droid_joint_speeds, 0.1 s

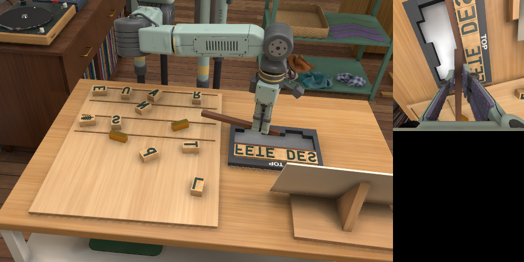R joints -9 104 -84 89 -76 97 11, 540 445 87, 0 -1 -100, 100 -3 0, 15. Torso joints 618. Base. Camera 1369 521 728, -73 -23 -64, -33 94 3

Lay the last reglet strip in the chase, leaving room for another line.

[-0.65, -0.01, -0.11, -0.46, -0.05, 0.04, -0.36, 0.92, 0.000, 0.000, 0.000, 0.00]
